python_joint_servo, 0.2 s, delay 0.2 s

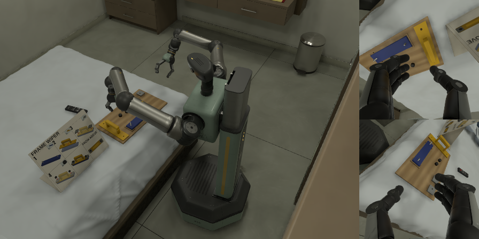R joints 80 75 -69 81 -83 40 69, 523 -397 204, 15 72 -68, 80 32 51, 68, tips 0 -44 145, 23 42 147, 0 42 147, -23 42 147. L joints 118 11 -115 74 -72 29 19, 631 57 227, 9 -8 -99, 69 72 0, 44, tips 0 32 145, 23 -29 147, 0 -29 147, -23 -29 147. Torso joints 450. Base. Camera -367 1257 1648, 30 -63 -72, -92 -39 -3
right.servo_j([1.389, 1.315, -1.209, 1.419, -1.455, 0.707, 1.205])
right.gripper.move(0.068)
right.move_thumb(0.000, -0.044, 0.145)
right.move_index(0.023, 0.042, 0.147)
right.move_middle(0.000, 0.042, 0.147)
right.move_ring(-0.023, 0.042, 0.147)
left.servo_j([2.059, 0.199, -2.009, 1.294, -1.257, 0.507, 0.338])
left.gripper.move(0.044)
left.move_thumb(0.000, 0.032, 0.145)
left.move_index(0.023, -0.029, 0.147)
left.move_middle(0.000, -0.029, 0.147)
left.move_ring(-0.023, -0.029, 0.147)
torso.move(0.450)
base.move(0.000, 0.000, 0.000)

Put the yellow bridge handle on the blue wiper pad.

right.servo_j([1.641, 0.984, -1.564, 1.232, -1.450, 0.593, 1.550])
left.servo_j([1.922, 0.199, -1.997, 1.207, -1.253, 0.351, 0.750])
left.gripper.move(0.043)
left.move_thumb(0.000, 0.031, 0.145)
torso.move(0.452)
